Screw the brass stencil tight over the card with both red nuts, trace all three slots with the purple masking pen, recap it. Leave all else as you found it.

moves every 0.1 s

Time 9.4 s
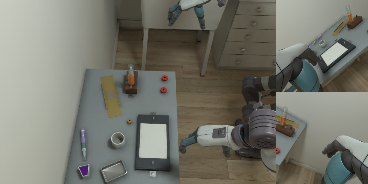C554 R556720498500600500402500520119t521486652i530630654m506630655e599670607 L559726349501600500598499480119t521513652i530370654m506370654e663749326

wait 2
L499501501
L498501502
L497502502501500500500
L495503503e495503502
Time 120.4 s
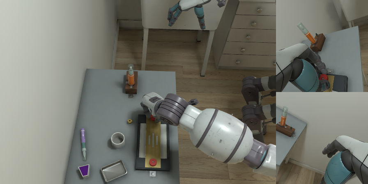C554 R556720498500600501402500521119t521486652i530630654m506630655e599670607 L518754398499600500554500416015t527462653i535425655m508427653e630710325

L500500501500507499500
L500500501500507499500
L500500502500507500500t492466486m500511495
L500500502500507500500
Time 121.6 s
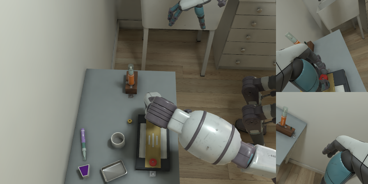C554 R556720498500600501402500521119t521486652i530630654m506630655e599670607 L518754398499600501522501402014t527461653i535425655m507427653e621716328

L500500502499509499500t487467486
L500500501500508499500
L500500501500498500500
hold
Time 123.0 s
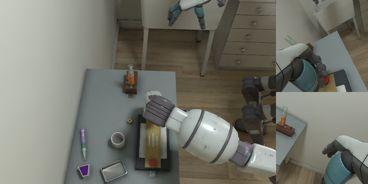C554 R556720498500600500402500521119t521486652i530630654m506630655e599670607 L518752399499600500518501402001t516452650i534432653m507429653e620716329

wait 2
Lt508481492i497508496m500508495
Lt506499500i499496500m501498499
Lt505513503i500487501m501490501
Lt505516503i501486501m501489501
Lt503517503i500487502m501491502
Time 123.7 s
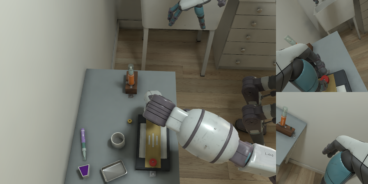C554 R556720498500600500402500521119t521486652i530630654m506630655e599670607 L518752399499600500518500402024t521463653i534419654m508418654e620716329

Lt502513502i499495501m501497501
Lt500503500i499500500
Lt499498500
hold
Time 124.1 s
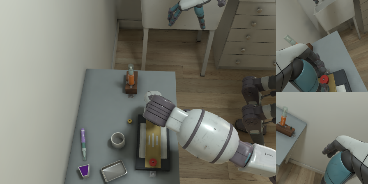C554 R556720498500600500402500521119t521486652i530630654m506630655e599670607 L518752399499600500518500402031t522469654i533417655m509417655e620716329

hold
hold
L500498499
L499492499501497501500
L498487500502492502500
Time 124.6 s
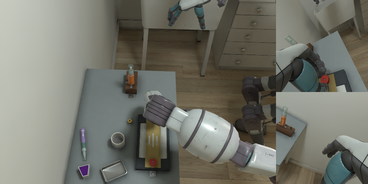C554 R556720498500600500402500521119t521486652i530630654m506630655e599670607 L518751399498600501520501402030t521467654i533417654m509417655e621716329

L497486502504486505500
L497487503505482507500
L497488503506479508500
L496489503506477508500
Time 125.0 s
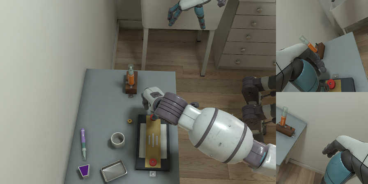C554 R556720498500600500402500521119t521486652i530630654m506630655e599670607 L516745400489599505543509410030t521467654i533417654m509417655e630710324

L495490503506477509500
L495490503506477509500
L496490504506477509500
L496490504506477509500
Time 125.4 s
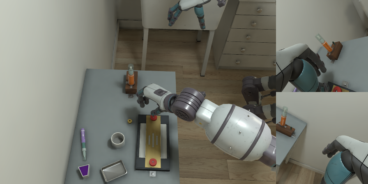C554 R556720498500600500402500521119t521486652i530630654m506630655e599670607 L513741401475597507569523431030t521467654i533417654m509417655e641702321

L496490504506478509500
L496490505506478509500
L496491505506479508500
L496492505505480507500
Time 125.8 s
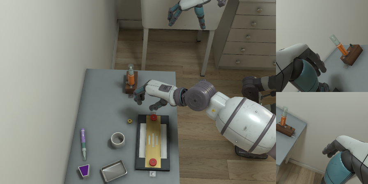C554 R556720498500600500402500521119t521486652i530630654m506630655e599670607 L511736403462592505584537459030t521467654i533417654m509417655e645698320

L497494503504485506500
L497496502502490505500
L499498501501495502500
hold
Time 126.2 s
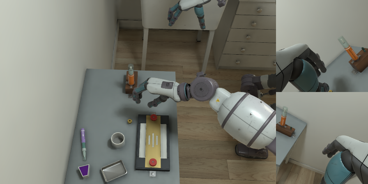C554 R556720498500600500402500521119t521486652i530630654m506630655e599670607 L509734404456590502587543475030t521467654i533417654m509417655e644699320

L500500500
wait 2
B500502500
B499506500
B497511500
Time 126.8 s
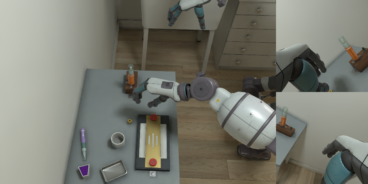C554 R556720497500600500402500521119t521486652i530630654m506630655e599670606 L509734403456590502587543475030t521467654i533417654m509417655e644699319

B496516500
B496521500
B495525500
B494528500
